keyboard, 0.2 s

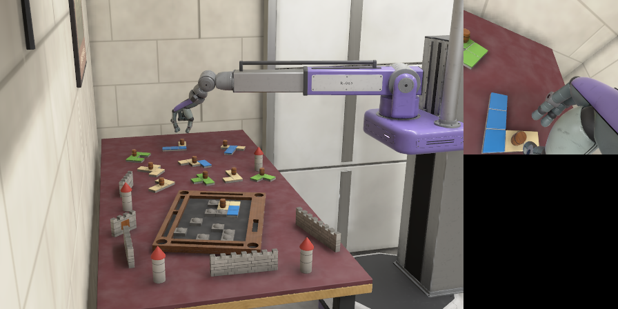R -202 596 2124, 0 100 0, -91 0 41, 30, tips 15 25 122, 24 70 123, 6 70 123, -9 32 78, -18 32 70. Base. Camera 672, 0 32 95, 100 1 0

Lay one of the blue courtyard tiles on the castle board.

> a1 f16 s1
